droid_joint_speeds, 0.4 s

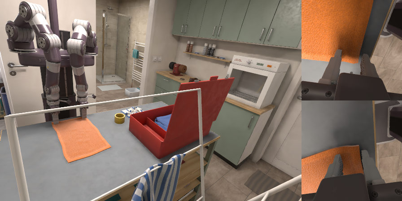R joints -33 49 83 60 2 -12 121, 226 -86 865, 1 0 -100, -100 1 -1, 40. L joints -31 66 52 87 0 -24 -58, 221 91 865, -1 0 -100, -100 -1 1, 40. Torso joints 966. Base. Camera 1274 -192 1462, -70 61 -38, 61 78 13

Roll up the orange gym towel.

[-0.07, -0.10, 0.05, 0.08, 0.00, -0.04, 0.07, 0.52, -0.08, -0.08, 0.04, 0.09, 0.04, -0.06, 0.04, 0.52, 0.000, 0.000, 0.000, 0.000]
